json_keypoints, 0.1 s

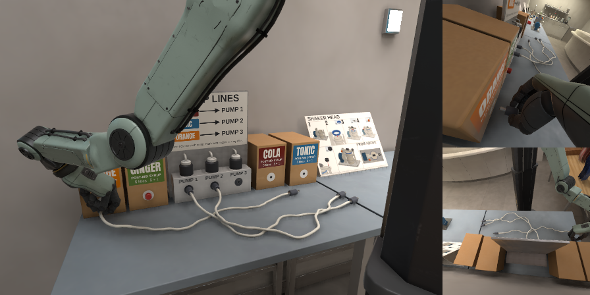R 664 26 61, 29 -8 -95, -66 -74 -13, 14, tips 19 40 148, 30 72 149, 8 73 149, -14 51 67. Base. Camera -80 327 438, 62 -74 -26, -77 -64 -1
{"arm": {"points": [629.1, 36.5, 175.4, 674.8, 38.9, 63.2, 652.5, 13.7, 58.7], "thumb": [19.2, 39.9, 147.7], "index": [30.2, 72.4, 149.5], "middle": [7.5, 73.5, 149.2], "ring": [-13.5, 51.4, 67.3]}, "base": [0.0, 0.0, 0.000]}

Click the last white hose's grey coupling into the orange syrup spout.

{"arm": {"points": [639.0, 30.9, 175.3, 680.3, 28.1, 62.2, 667.0, 13.2, 59.5], "thumb": [22.2, 58.9, 141.7], "index": [28.2, 61.4, 145.4], "middle": [7.6, 63.5, 145.2], "ring": [-13.5, 51.3, 67.1]}}
